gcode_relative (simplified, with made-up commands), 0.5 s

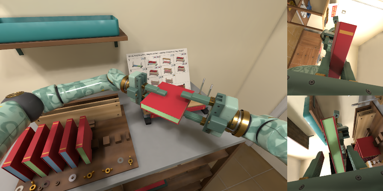R 462 -1 270, 23 97 1, 0 1 -100, 56. L 481 66 266, -26 -97 0, 2 0 100, 22. Base. Head 18 37. Camera 159 27 512, 76 24 -60, 31 -95 0

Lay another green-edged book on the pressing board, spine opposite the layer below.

T1 G91 G1 X-0.3 Y-0.3 Z-3.7 A-0.1 B0.1 C0.1 S0.0
T2 G91 G1 X-0.1 Y-0.3 Z-0.4 A-0.3 B-0.1 C0.0 S0.0
